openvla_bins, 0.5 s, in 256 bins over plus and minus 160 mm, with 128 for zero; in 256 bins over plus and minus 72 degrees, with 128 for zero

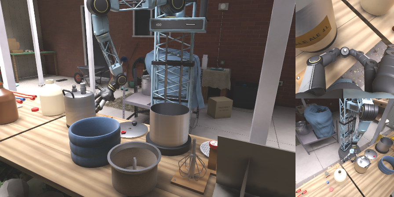R -363 79 1339, -63 78 -1, -36 -28 89, 26, tips 0 -26 176, 30 123 159, 0 24 178, -30 121 160. Camera 507, 1 -96 -29

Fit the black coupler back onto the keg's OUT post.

128 113 123 128 128 128 11 128 148 119 128 118 136 128 98 112 128 118 137
